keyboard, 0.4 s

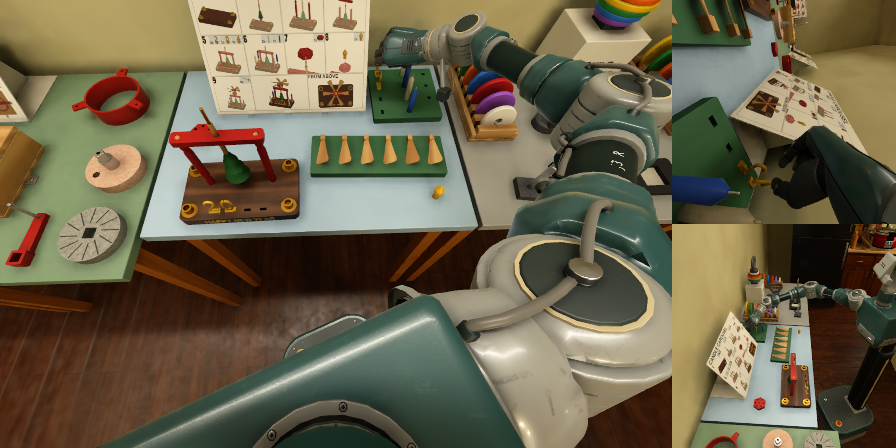R 132 467 683, -18 70 69, -98 -18 -8, 7, tips 15 31 124, 16 62 125, 6 44 74, -10 40 66, -22 39 59. Base. Camera 1380, 0 91 41, 100 0 0

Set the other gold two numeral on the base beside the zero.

> d1 f1 s1 x1
